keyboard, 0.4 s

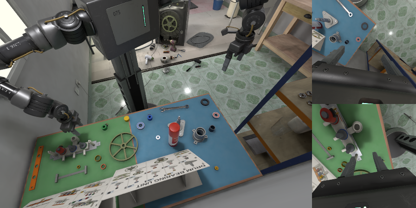R -492 717 361, 0 100 0, -8 0 100, 51. L 349 468 573, 0 100 0, 79 0 61, 110. Base. Camera 852, -5 81 59, 100 6 0

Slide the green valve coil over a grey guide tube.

R> d50 f26 w38 q32
